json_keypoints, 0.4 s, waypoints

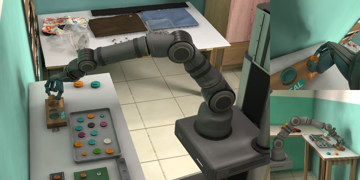R 632 -205 52, 41 18 -89, 39 -92 0, 11, tips 15 22 91, 15 54 92, 5 38 56. Base. Camera 758 931 847, -30 -76 -57, -93 37 0
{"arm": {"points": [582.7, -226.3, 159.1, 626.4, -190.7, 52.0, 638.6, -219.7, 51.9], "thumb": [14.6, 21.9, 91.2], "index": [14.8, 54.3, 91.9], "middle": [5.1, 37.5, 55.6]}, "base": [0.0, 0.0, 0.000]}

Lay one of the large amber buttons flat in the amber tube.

{"arm": {"points": [582.7, -226.0, 154.9, 628.6, -195.8, 47.7, 636.3, -214.2, 47.7], "thumb": [14.2, 24.0, 90.1], "index": [15.5, 50.3, 90.1], "middle": [5.1, 37.5, 55.8]}}
